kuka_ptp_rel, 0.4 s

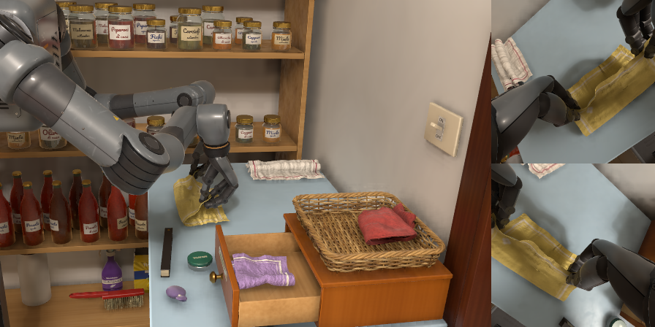R joints 47 24 -68 96 48 -83 72, 464 57 66, -51 3 -86, 85 10 -51, 0, tips 16 39 124, 24 50 125, 6 50 126, -13 47 121. L joints 6 33 -19 111 36 -96 29, 450 240 65, -52 -6 -85, -85 6 52, 0, tips 16 -40 124, 24 -52 125, 6 -49 126, -13 -47 121. Torso joints 690. Base. Camera 342 -1144 630, 17 92 -36, 99 -16 4

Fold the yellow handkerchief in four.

R: PTP_REL {A1 1.50, A2 -2.99, A3 0.79, A4 -7.72, A5 4.42, A6 0.37, A7 -3.80}
L: PTP_REL {A1 4.50, A2 -1.01, A3 -1.56, A4 -7.09, A5 1.88, A6 -1.43, A7 -0.89}
